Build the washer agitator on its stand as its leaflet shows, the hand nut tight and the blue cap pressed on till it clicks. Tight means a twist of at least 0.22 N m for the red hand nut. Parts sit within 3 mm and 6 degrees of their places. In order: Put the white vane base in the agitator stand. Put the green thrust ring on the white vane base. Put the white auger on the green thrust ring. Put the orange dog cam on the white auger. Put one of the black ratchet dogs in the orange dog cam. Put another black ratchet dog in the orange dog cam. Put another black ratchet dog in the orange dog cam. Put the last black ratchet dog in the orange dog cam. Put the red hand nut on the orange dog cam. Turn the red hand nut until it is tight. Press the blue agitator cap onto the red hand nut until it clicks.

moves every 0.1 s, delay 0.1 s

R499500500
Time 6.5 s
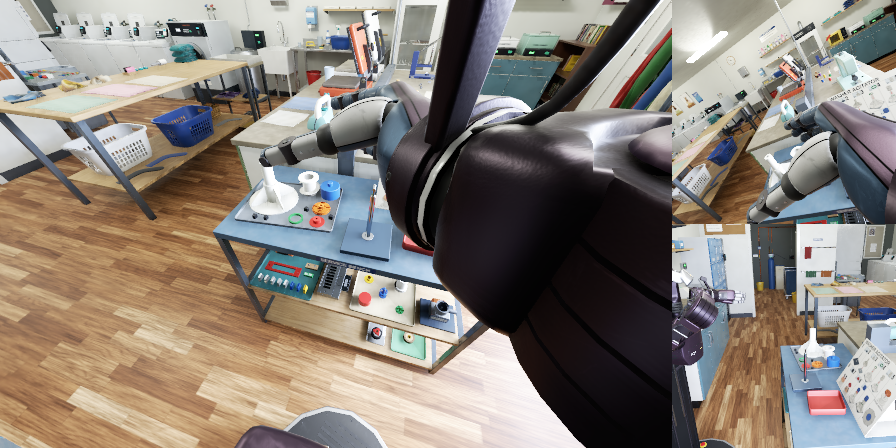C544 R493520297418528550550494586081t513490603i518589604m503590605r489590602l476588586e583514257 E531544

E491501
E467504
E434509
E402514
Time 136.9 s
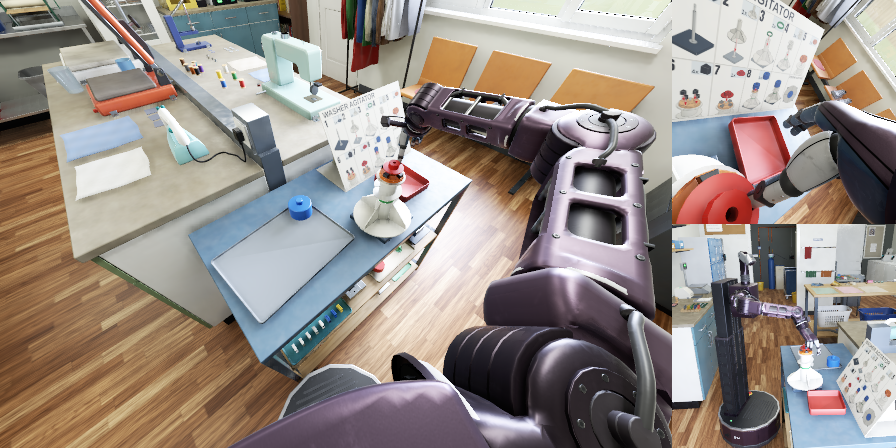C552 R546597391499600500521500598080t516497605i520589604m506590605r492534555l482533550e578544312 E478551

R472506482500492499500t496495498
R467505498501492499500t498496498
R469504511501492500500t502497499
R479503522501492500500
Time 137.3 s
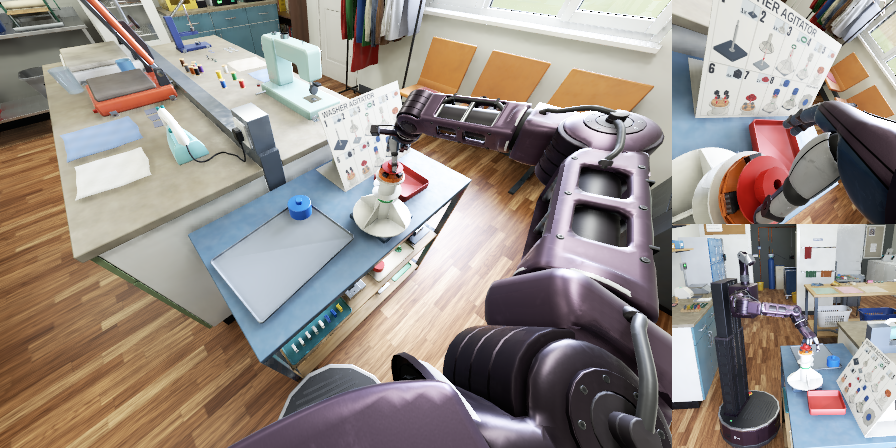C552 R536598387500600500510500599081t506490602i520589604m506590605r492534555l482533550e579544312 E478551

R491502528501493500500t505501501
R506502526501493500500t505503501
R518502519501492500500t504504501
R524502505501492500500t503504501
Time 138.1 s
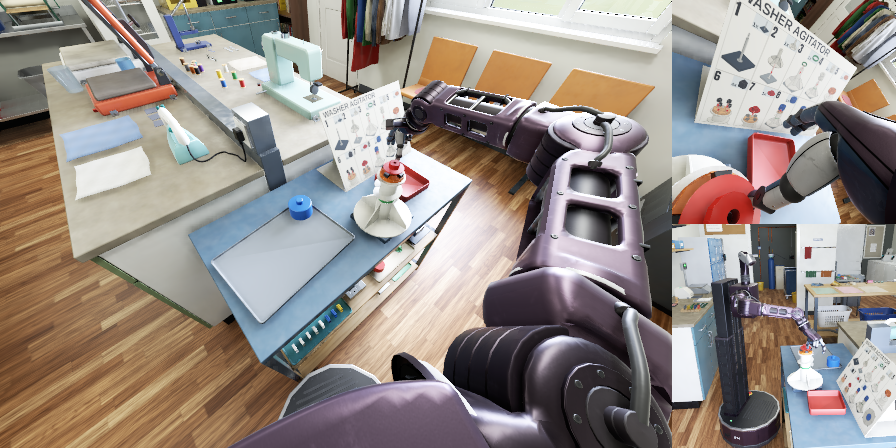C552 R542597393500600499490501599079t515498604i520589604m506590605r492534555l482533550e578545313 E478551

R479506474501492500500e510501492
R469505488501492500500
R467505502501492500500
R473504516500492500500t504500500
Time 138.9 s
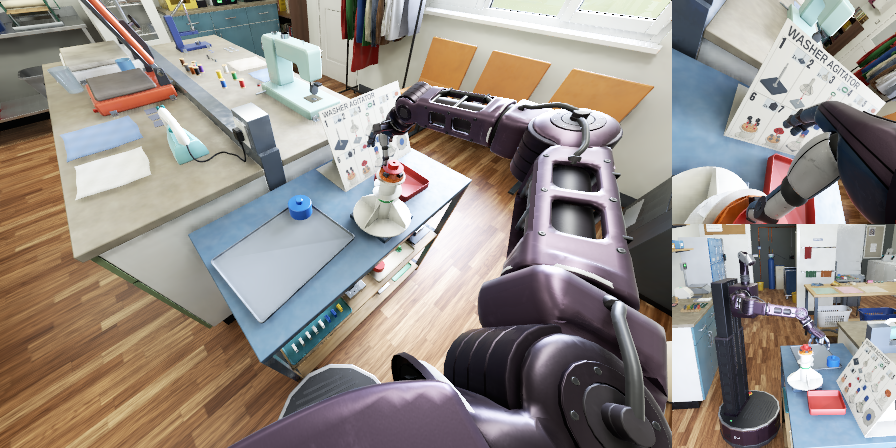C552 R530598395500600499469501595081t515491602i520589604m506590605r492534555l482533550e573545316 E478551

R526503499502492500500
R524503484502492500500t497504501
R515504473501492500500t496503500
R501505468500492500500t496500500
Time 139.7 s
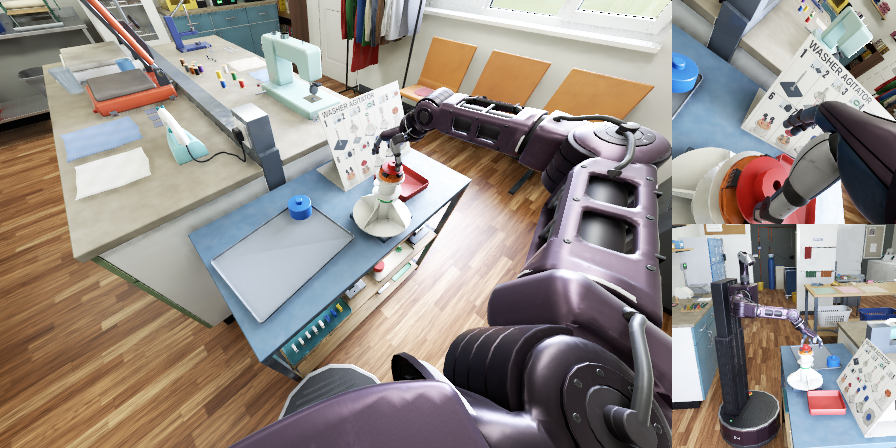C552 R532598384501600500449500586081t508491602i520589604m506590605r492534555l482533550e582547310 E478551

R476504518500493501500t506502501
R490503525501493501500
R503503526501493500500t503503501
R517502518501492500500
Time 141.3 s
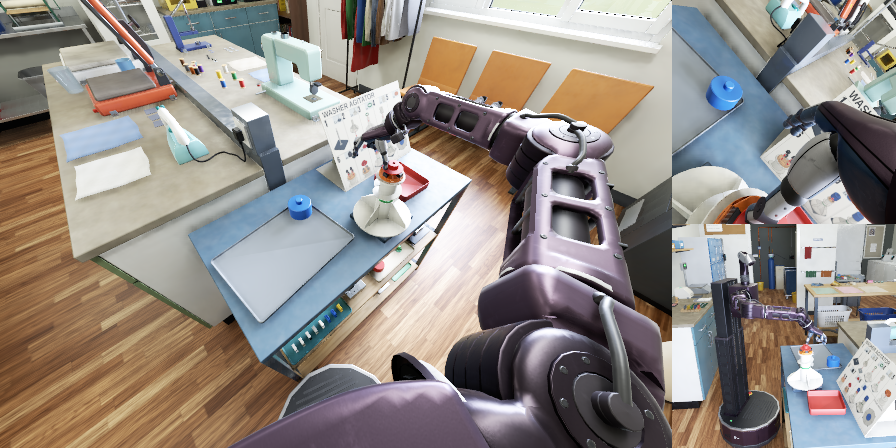C552 R522598387501600499419501559081t515489602i520589604m506590605r492534555l482533550e574549316 E478551

R521503513501492501500t499505501
R527504499501492500500t496504501
R526504486501492500500t495502500
R518505474500492500500t495500500
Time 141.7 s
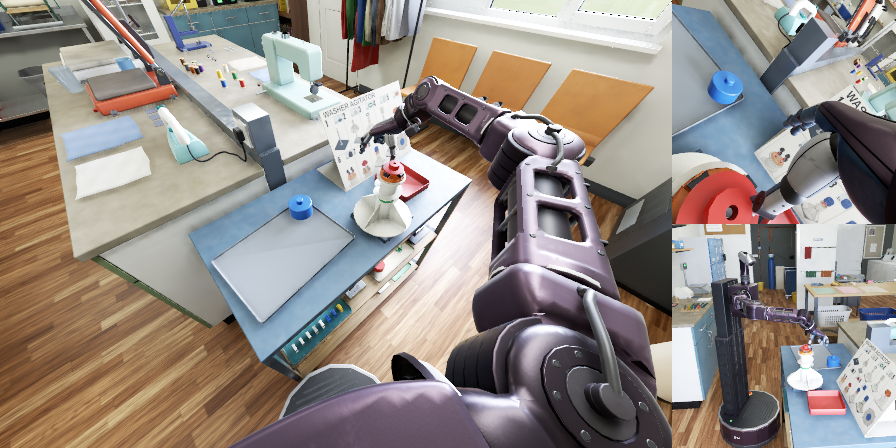C552 R530598390501600500413501550081t515494603i520589604m506590605r492534555l482533550e570552318 E478551

R507505467500492501500
R491505468500492501500
R478504475500493501500t503500500
R471504489500493501500t505501500
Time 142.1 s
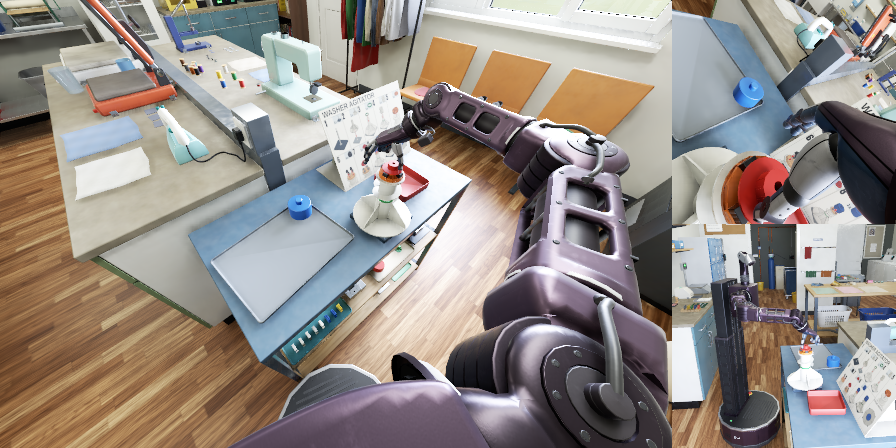C552 R530598380501600500408501540081t508492602i520589604m506590605r492534555l482533550e578552313 E478551

R470504502500492501500t506502501
R478504514500492501500
R487503520500493501500t502504501
R495503515500495501500e480499512
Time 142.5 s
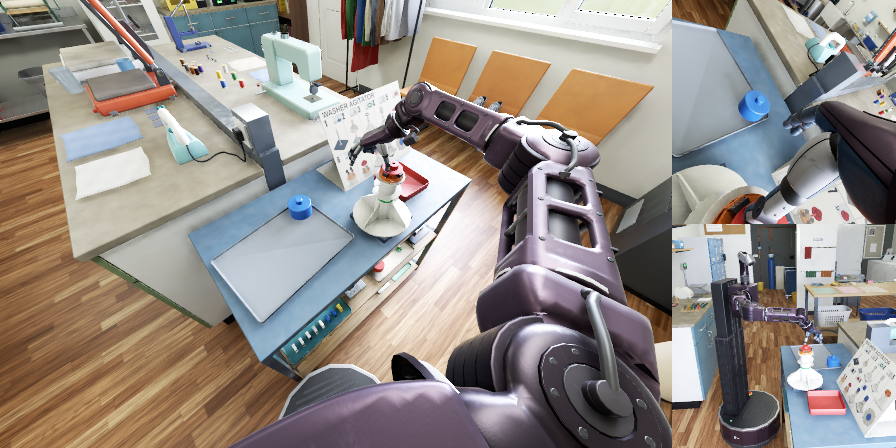C552 R521599382501600500405501531081t516488602i520589604m506590605r492534555l482533550e573553317 E478551

R498503506t498505501
Rt496504501
hold
Rt495504501
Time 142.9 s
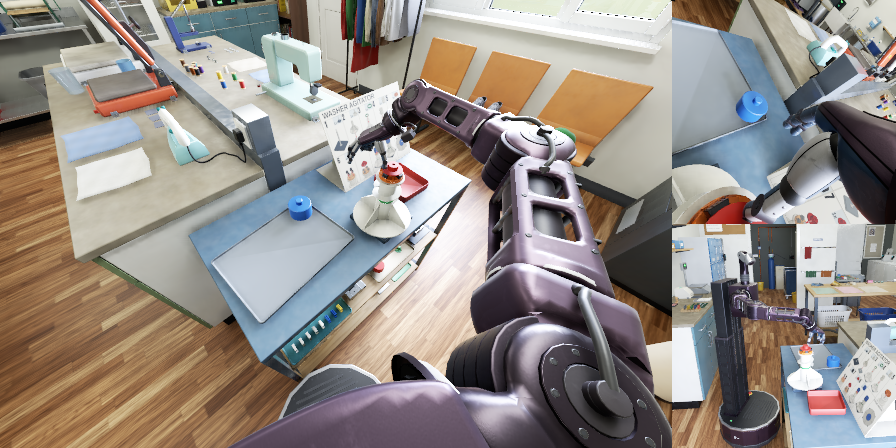C552 R520599384501600500404501528081t516489602i520589604m506590605r492534555l482533550e568553320 E478551

Rt495505501
Rt494505501
hold
hold
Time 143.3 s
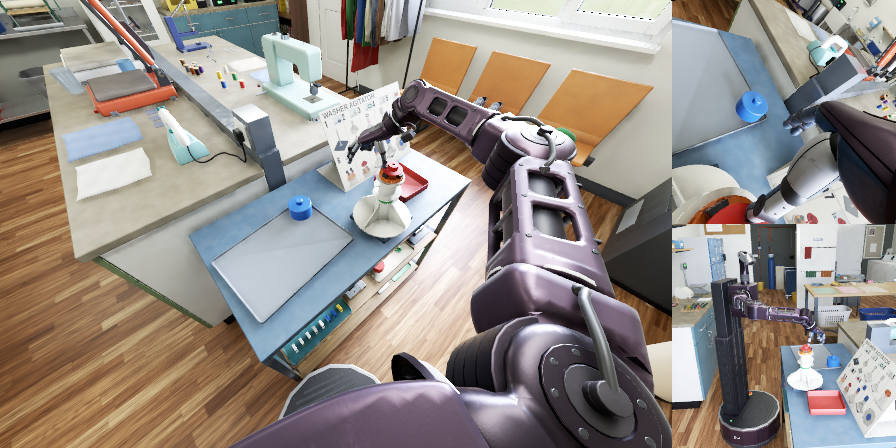C552 R520599384501600500404501528081t514490603i520589604m506590605r492534555l482533550e568552320 E478551

Rt495505500
hold
hold
hold
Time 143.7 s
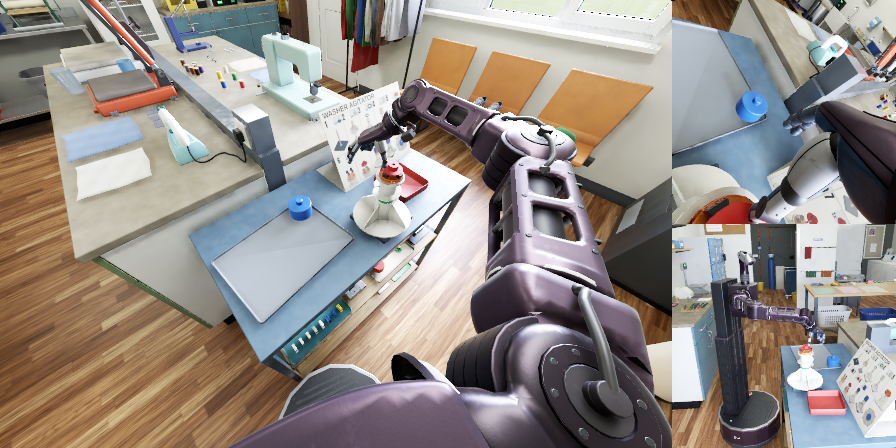C552 R520599384501600500404501528081t512491602i520589604m506590605r492534555l482533550e568552320 E478551

hold
hold
Rt498503501
hold
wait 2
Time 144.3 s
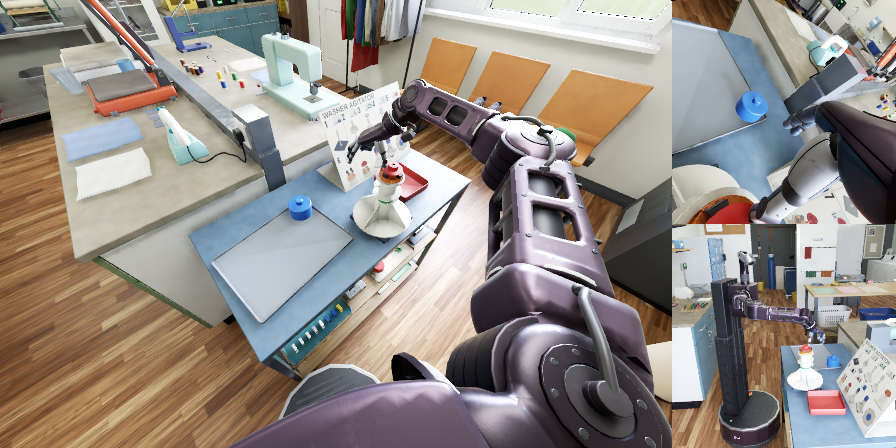C552 R520599384501600500404501528081t512490602i520589604m506590605r492534555l482533550e568552320 E478551

Rt499504501
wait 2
R507503508
R515503514
R523504509t498503500
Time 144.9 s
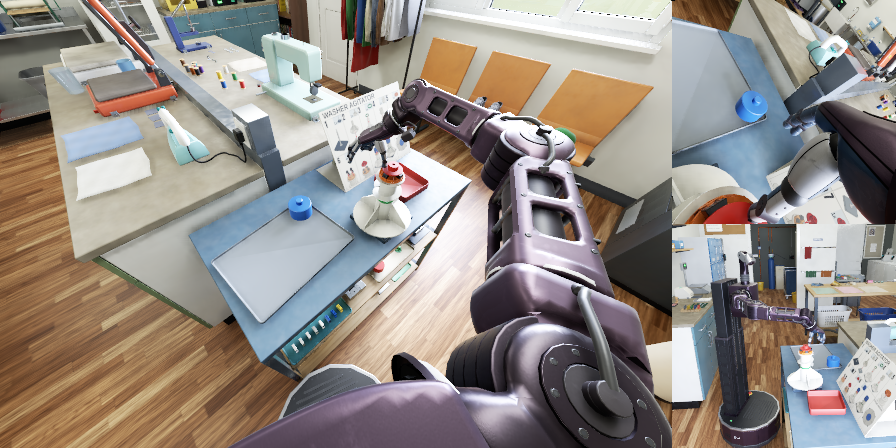C552 R521599386501600500404501528081t513491603i520589604m506590605r492534555l482533550e567553320 E478551

R525504500
R519504496
hold
hold
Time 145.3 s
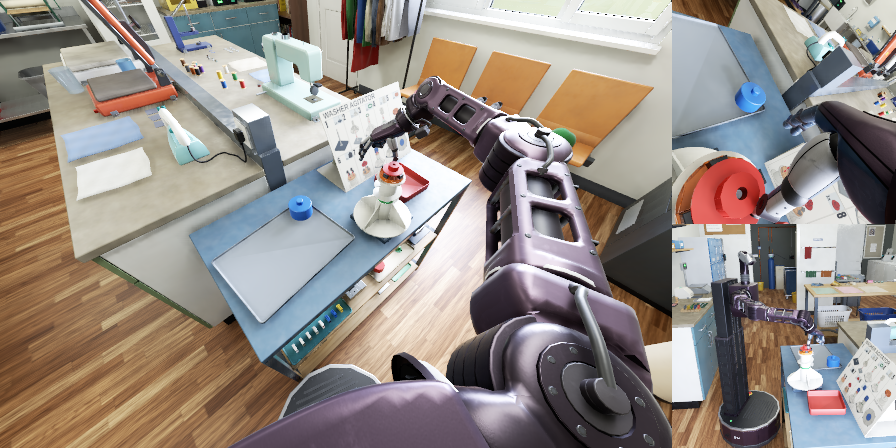C552 R529599387501600500404501528081t512494603i520589604m506590605r492534555l482533550e568553320 E478551

Rt500499500
hold
Rt501500500
hold
hold
Rt501499500
hold
Rt502499500
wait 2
R501504498
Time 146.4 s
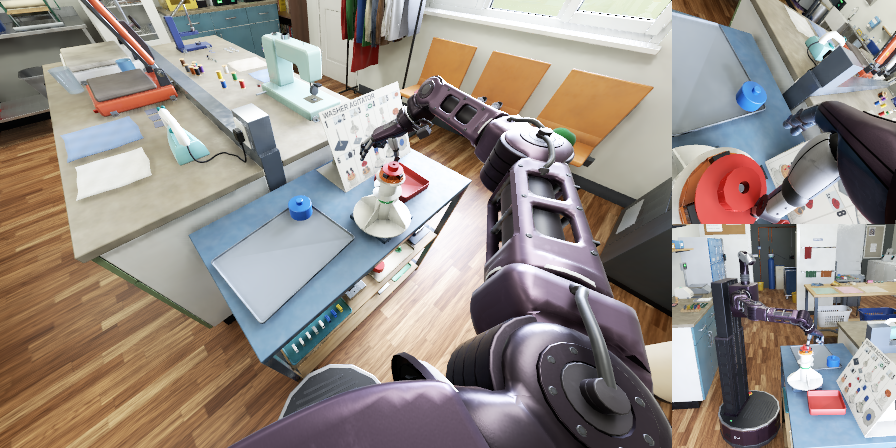C552 R530599387501600500404501528081t512494603i520589604m506590605r492534555l482533550e568553319 E478551

hold
Rt503499500
hold
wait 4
Rt504499500
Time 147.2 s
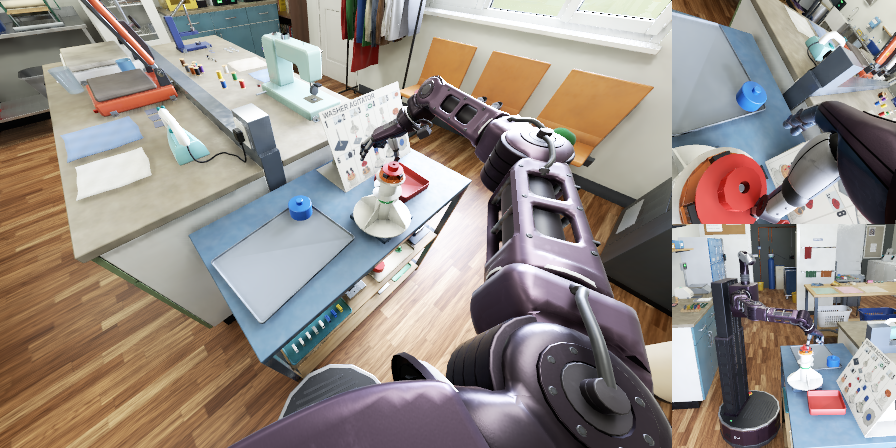C552 R530599387501600500404501528081t512494603i520589604m506590605r492534555l482533550e568553319 E478551

hold
hold
hold
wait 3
R501495498t502505503i500494501m500495500
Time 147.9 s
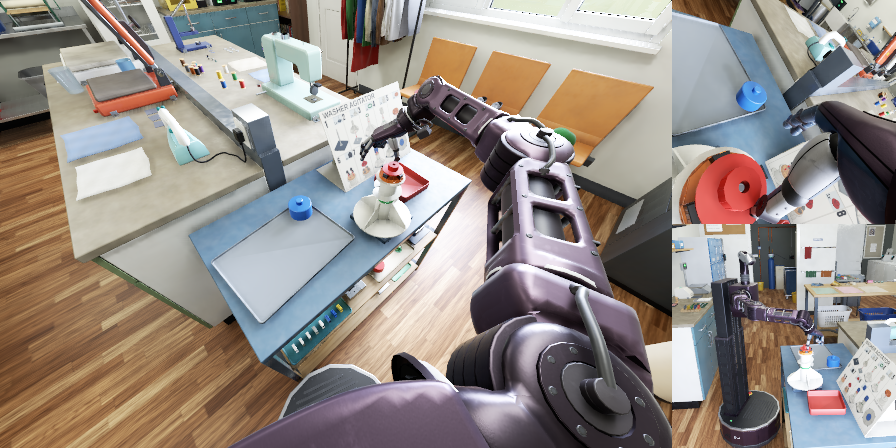C552 R530599387501600500404501527081t513494603i520589604m506590605r492534555l482533550e568553319 E478551

R502488497t501511502i500491501
R506483492t499509501i500492501m500495500
R512485485t498503499i500493500m500495500
R518492479t499502499i500494500m500495500
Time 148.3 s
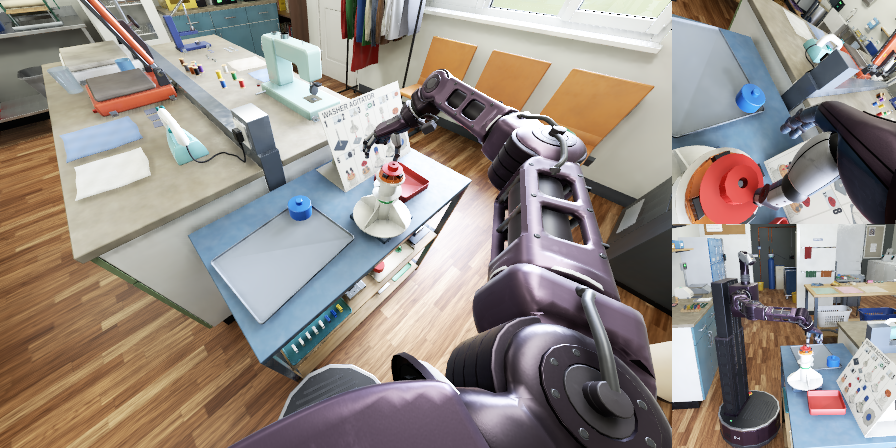C552 R531595385500600500404500528067t513503605i520580605m506584605r492534555l482533550e570552318 E478551

R520500477t500504500i500494500m500495500
R514508484t500506500i500494500m500495500
R505512493t500506500i500494500m500495500
R499509498t500505500i500494500m500495500
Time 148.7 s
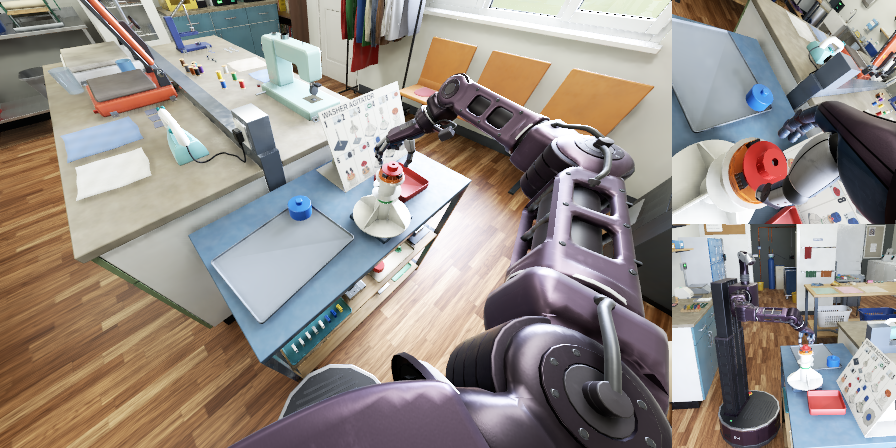C552 R538596379500600500404500528055t513507604i520572605m506577605r492534555l482533550e579552312 E478551

R498504499t500505500i500494500m500495500
Rt500504500i500495500m500495500
Rt500504500i500495500m500495500
Rt500504500i500495500m500495500
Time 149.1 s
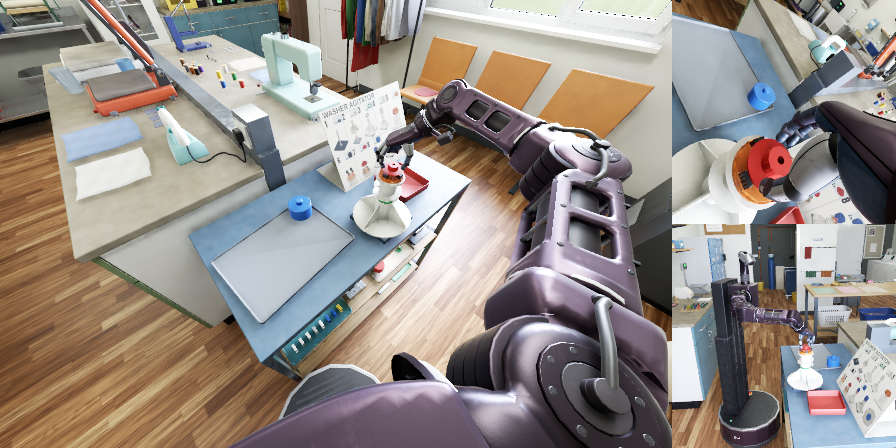C552 R538598379500600500404500528043t513513604i520565605m506571605r492534555l482533550e580553311 E478551

Ri500495500m500495500
Rt500503500i500496500m500495500
Rt500503500i500496500m500495500
Rt500504500i500496500m500495500
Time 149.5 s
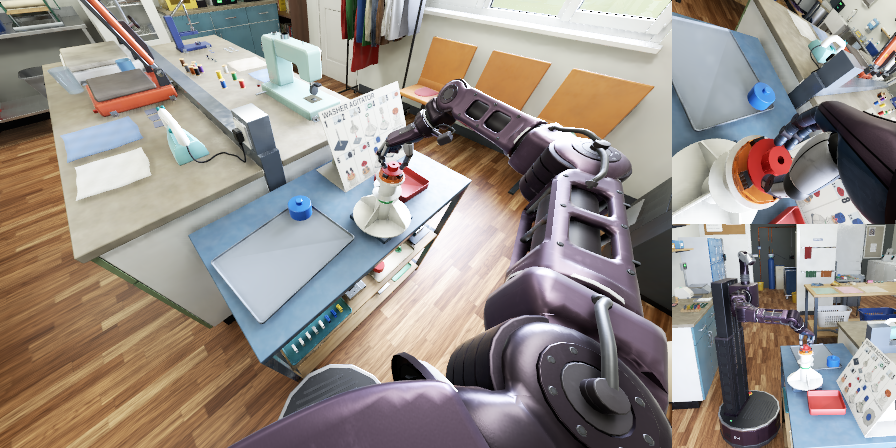C552 R538598379500600500404500528033t513516604i520559605m505565605r492534555l482533550e580553311 E478551

Rt500504500i500496500m500495500
Rt500504500i500496500m500495500
Rt500499500i500495500m500495500
Ri500501500m500495500
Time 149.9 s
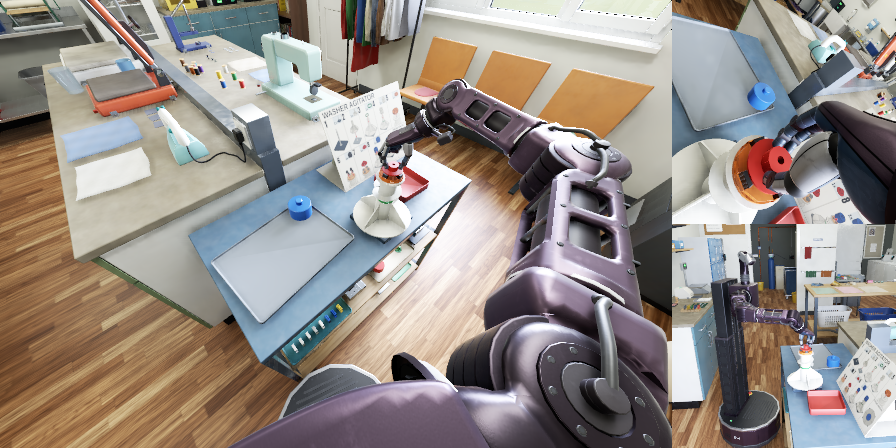C552 R538598379500600500404500528025t513519605i520556605m505559605r492534555l482533550e580553311 E478551

Rm500495500
Rt500504499i499497499m500499499
Rt501511498i499493499m500496498r500500499l500500499
Rt501516496i499490498m499493497r500500497l500500498
Rt501517496m499492497
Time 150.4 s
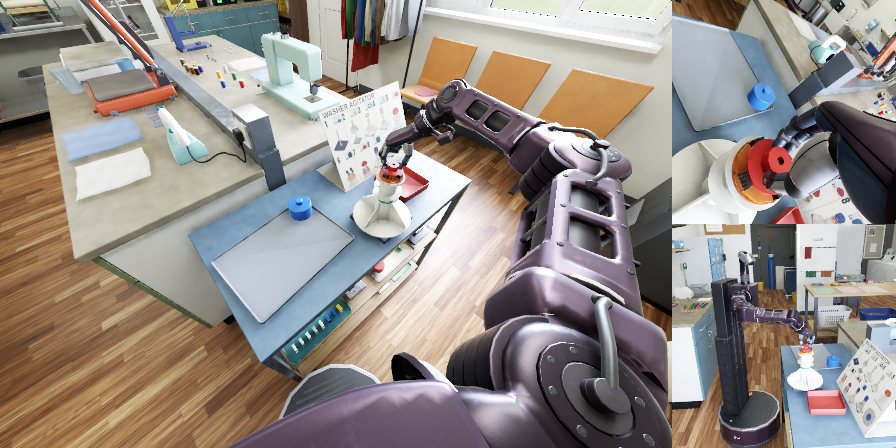C552 R538598379500600500404500528024t513520604i520555605m506556605r492534555l482533550e580553311 E478551

Ri498491497r500500498l501500498
Ri498491497m500492497r500500498l501500498
Rr500500498
Rr500500498l500500498
hold
R500499499500509500500r500500498l500500498
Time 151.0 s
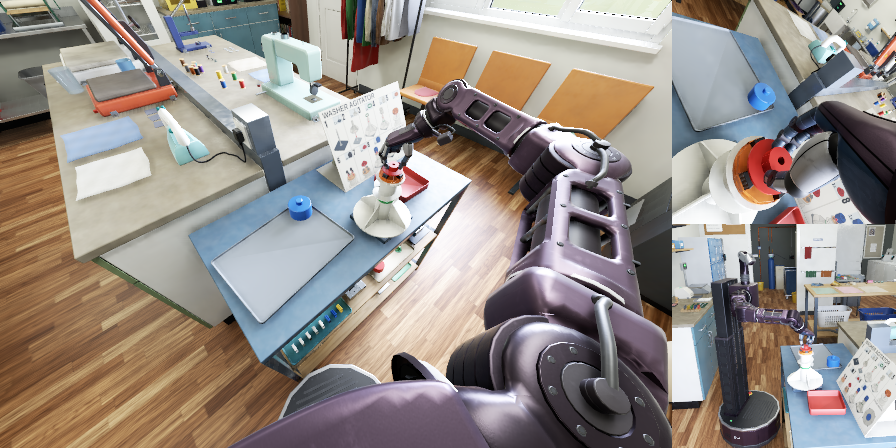C552 R538598379500600500404500528022t512521604i520554605m505556605r492534551l483533546e580553312 E478551

R500499499500525500500
R500500500500537500500
R500499500501542500500t503518495i498490497m500491497r500501499l500501499
R500499500501543500500t503521493i498489496m499490496r500501499e512490487
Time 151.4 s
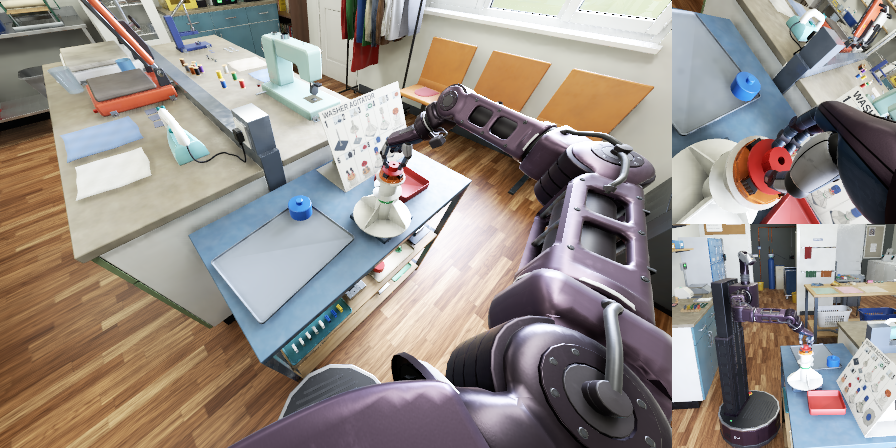C552 R538598379500600500416500553021t512521604i520554605m505556605r492534549l482533544e585552308 E478551

R500500499500543500500t504523493i498487496m499488496
R500499500501535501500r500501499l500501499
R500499500501519500500m500488495
hold
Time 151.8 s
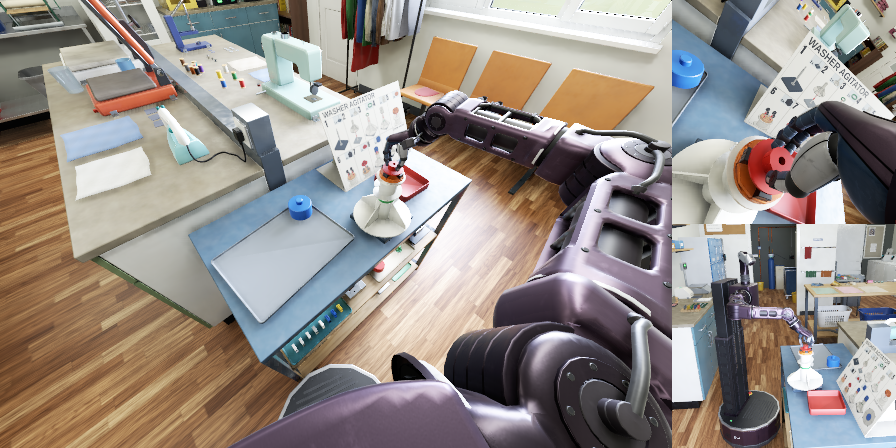C552 R538597379500600500456500590021t510521604i520553605m505556605r492535548l482534543e588549304 E478551

hold
Rt507523492r499501499
R501499499500502500500
R501499499500514500500
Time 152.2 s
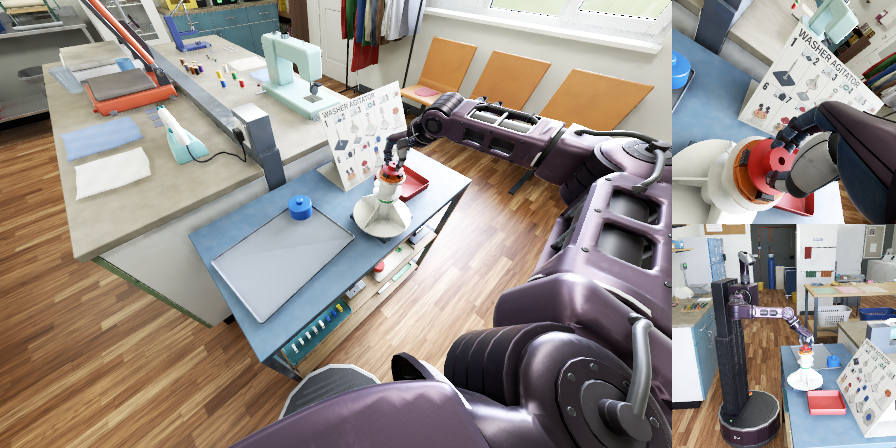C552 R538597379500600501461500592021t510521604i521553605m506556605r492536547l482535543e588549304 E478551

R501500499499528500500
R500500499500536500500
R501499499500537500500e487493511
R501499499500538500500t509522492i497488495m498486494
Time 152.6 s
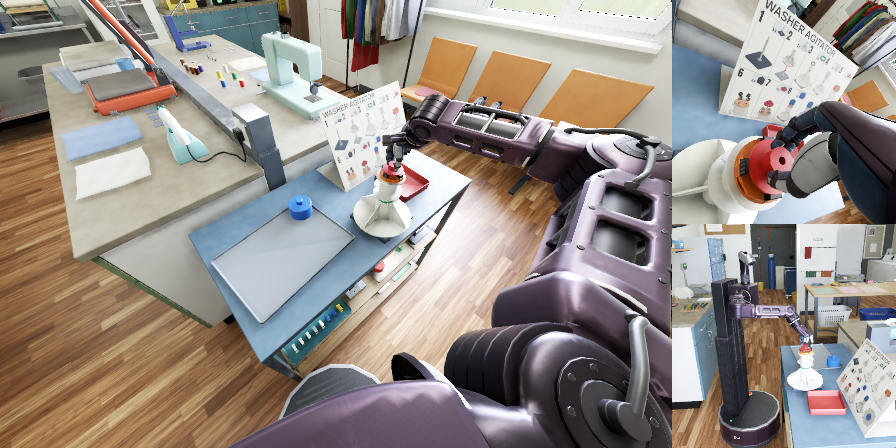C552 R538597379500600500497500600021t508522604i521553605m506557605r491536547l482535543e587548306 E478551

R501499499500536500500t511522492
R501499499500524500500t513522492
hold
Rt516523492m500487495
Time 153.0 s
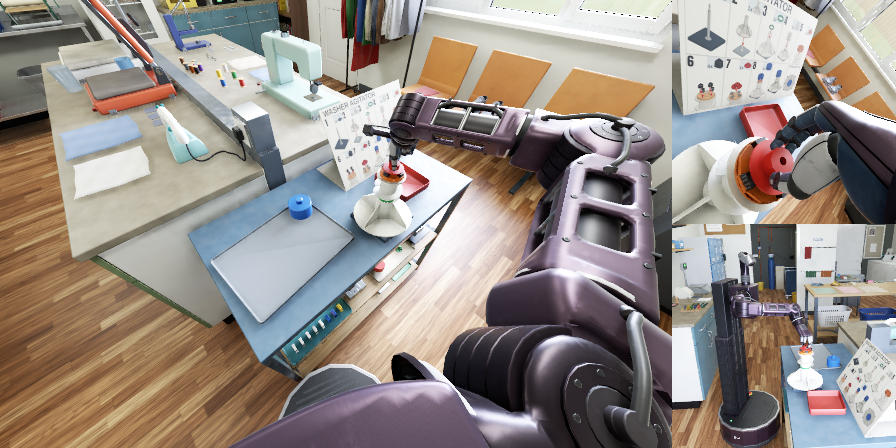C552 R538596379500600501535499594020t506522603i521552605m505557605r491536547l482535543e581546310 E478551

hold
hold
R501499498499511500500e492490505
R501499498499519500500t517523492i496488495e485484509
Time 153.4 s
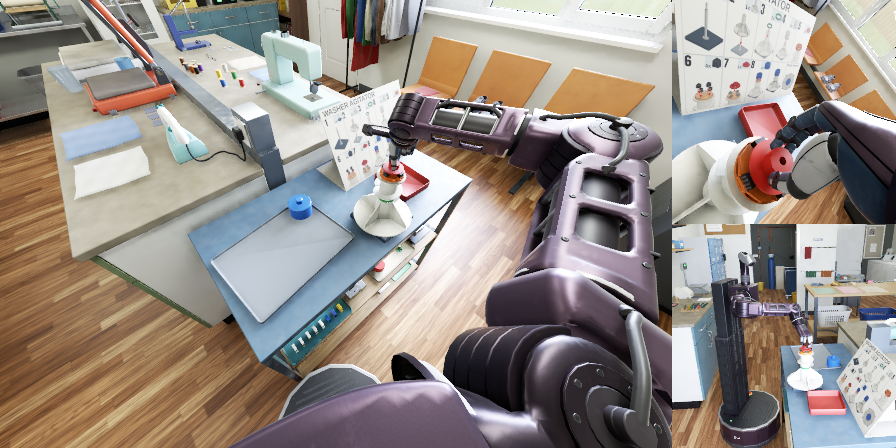C552 R538597379500600501536500593020t507522604i522552605m505557605r491536547l482535543e581546311 E478551

R501499498500516499500
hold
R499499499500502500500i497485494m499490496
hold
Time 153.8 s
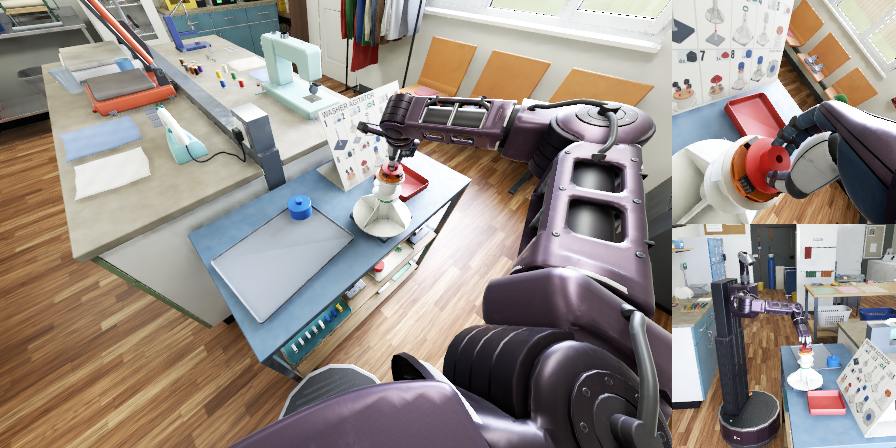C552 R538597379500600501551499586021t510521604i521554605m505554605r491536547l482535543e576542313 E478551

hold
R498499499500511500500e489492506
R498500499500519500500e482483508
R498499500500516500500
hold
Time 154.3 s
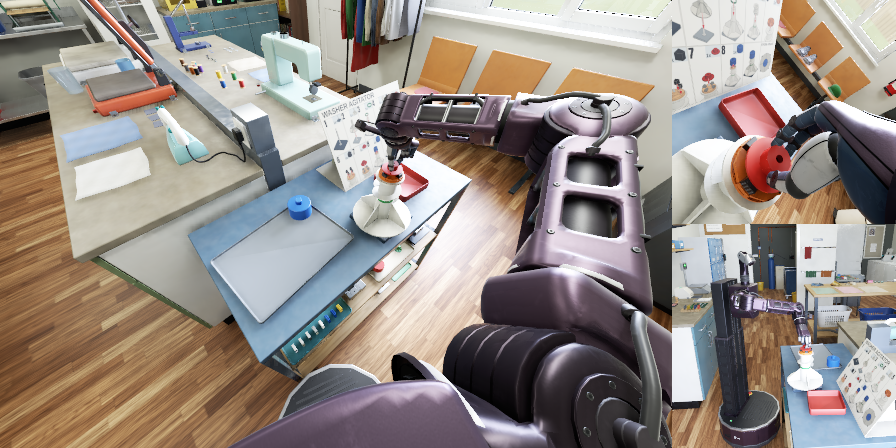C552 R538597379500600500561500579020t508521604i521554605m504555605r491536547l482535543e573539315 E478551

hold
R498500499t513518495i497488496m500492497e497496501
Rt505506499i499496499m500497499e497493500
R498500499t500499500i500501500m500501500
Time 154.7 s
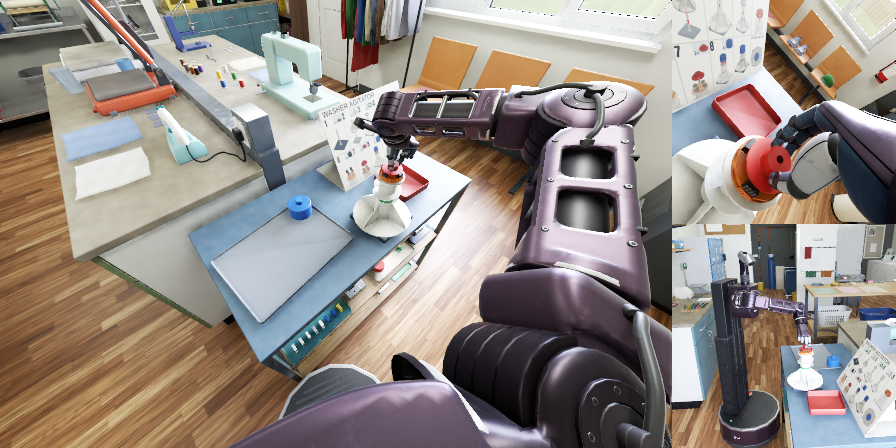C552 R538597379500600500565500576020t507522604i522553605m504555605r491536547l482535543e571537315 E478551

Rt501497500i500503500m500503500
Rt502495500i500505500m500505500
R499498499t505493501i500510500m500508500r500499503l500500502
R500490499t505495501i499508500l500499503e500493498
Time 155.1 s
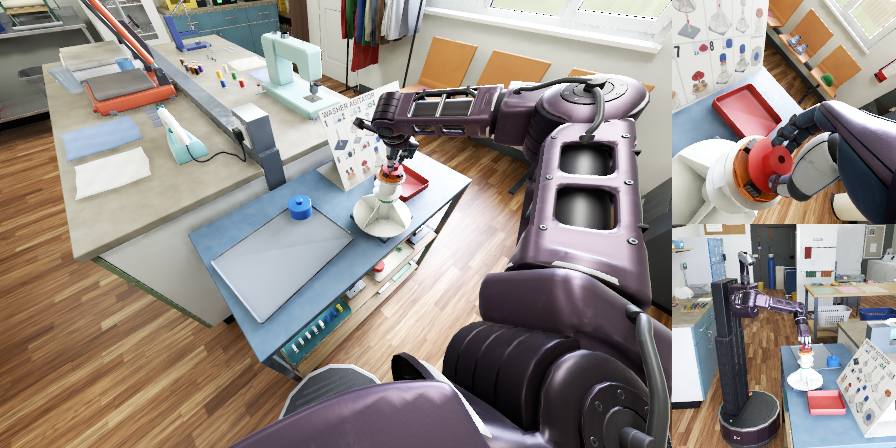C552 R538597379500600500566500576027t507518604i522557605m505559605r491536547l482535543e571536315 E478551

R500482499i498505500m501503500r500498506l501498505e499487497
R499484498t502500500l500499503e499488497
Ri499500500r500500503l500500503
Rt501501500r500500502l500500501
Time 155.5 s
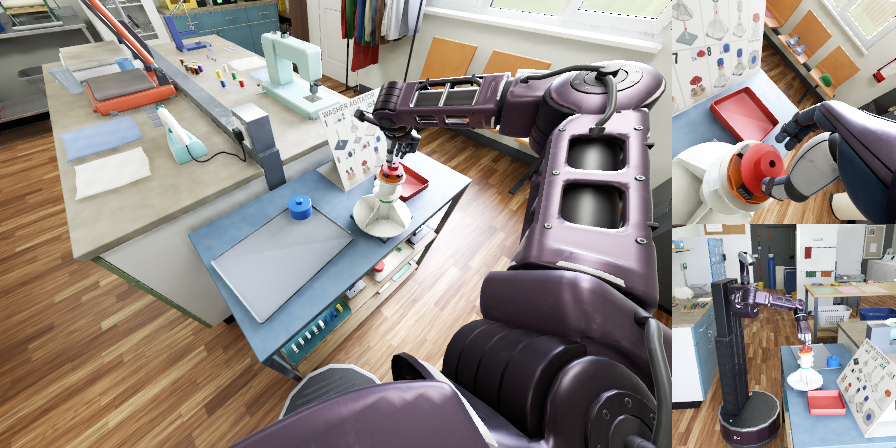C552 R538593379500600500566500575039t511514604i520564605m505565605r491534552l482533547e570532315 E478551

Rl500500501
Rr500500502l501500501
R495501505500498500500t501504500i500499500m500499500
R487505515501494501500t501511498i500495499m500495499r500500499l501500500
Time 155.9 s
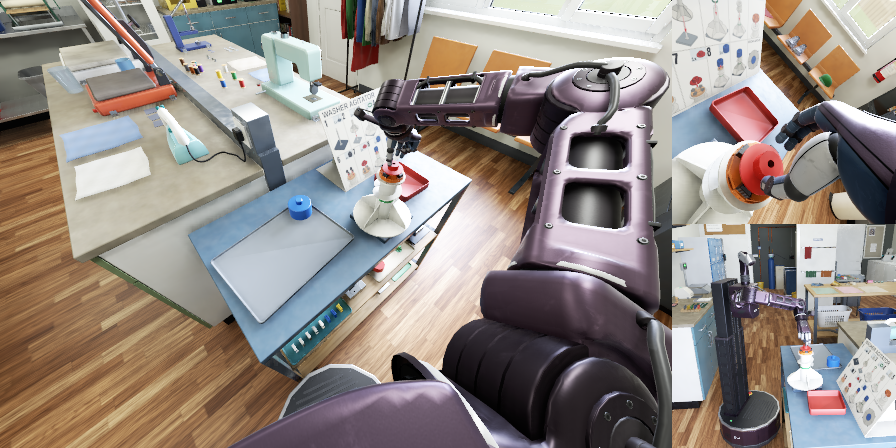C552 R538592379500600500566500575038t512515604i520564605m506565605r491534555l482533549e570532314 E478551

R475515526502489502500t501505500i500498500m500498500r501500500l500500501
R464529532503483504500t500497500i500501500m500500501r500500501
R453538530503478505500i500502501m500502501r500500501
R445540523504475506500
